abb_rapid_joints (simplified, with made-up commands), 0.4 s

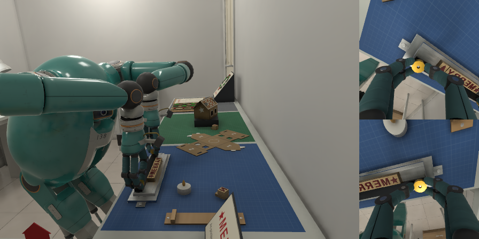R joints 90 92 -66 129 -87 80 -30, 402 -286 44, 0 0 -100, -1 -100 0, 18, tips 0 -18 146, 12 17 146, -12 17 146. L joints 113 28 -76 108 -91 89 55, 364 -69 45, 1 0 -100, 65 -76 0, 18, tips 0 18 145, 12 -17 146, -12 -17 146. Torso joints 388. Base. Camera 691 -855 379, -27 93 -26, 96 26 -6
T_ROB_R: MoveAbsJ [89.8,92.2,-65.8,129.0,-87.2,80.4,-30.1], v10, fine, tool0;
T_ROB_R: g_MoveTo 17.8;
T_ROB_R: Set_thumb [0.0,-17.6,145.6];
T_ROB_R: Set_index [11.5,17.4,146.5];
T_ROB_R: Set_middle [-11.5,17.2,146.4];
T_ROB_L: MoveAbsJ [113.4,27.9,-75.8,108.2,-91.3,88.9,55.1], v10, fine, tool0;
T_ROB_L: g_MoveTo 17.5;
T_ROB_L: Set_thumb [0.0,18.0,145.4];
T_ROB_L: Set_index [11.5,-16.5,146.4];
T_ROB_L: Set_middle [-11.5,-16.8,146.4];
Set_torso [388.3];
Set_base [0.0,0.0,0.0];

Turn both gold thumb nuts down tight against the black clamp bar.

T_ROB_R: MoveAbsJ [89.2,92.1,-65.1,128.7,-87.2,80.5,25.6], v10, fine, tool0;
T_ROB_R: g_MoveTo 3.1;
T_ROB_R: Set_thumb [0.0,-5.2,141.0];
T_ROB_R: Set_index [11.5,9.9,144.0];
T_ROB_R: Set_middle [-11.5,9.9,144.0];
T_ROB_L: MoveAbsJ [113.9,28.1,-76.5,108.7,-91.0,88.1,0.1], v10, fine, tool0;
T_ROB_L: g_MoveTo 3.0;
T_ROB_L: Set_thumb [0.0,7.8,141.7];
T_ROB_L: Set_index [11.5,-9.4,144.0];
T_ROB_L: Set_middle [-11.5,-9.6,143.9];
